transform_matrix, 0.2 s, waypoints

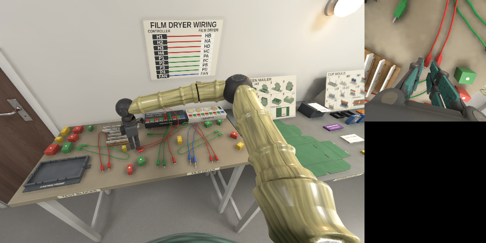R 710 74 45, -1 4 -100, -99 -17 0, 18. Base. Head -17 38. Camera 133 -25 609, 75 -23 -61, -29 -96 0
matrix: 0.168 -0.986 -0.007 0.710 -0.985 -0.168 0.041 0.074 -0.042 0.000 -0.999 0.045; gripper: 0.018
base: 0.000 0.000 0.000
head: -0.294 0.662

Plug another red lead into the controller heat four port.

matrix: 0.161 -0.987 -0.007 0.708 -0.986 -0.162 0.042 0.081 -0.043 0.000 -0.999 0.030
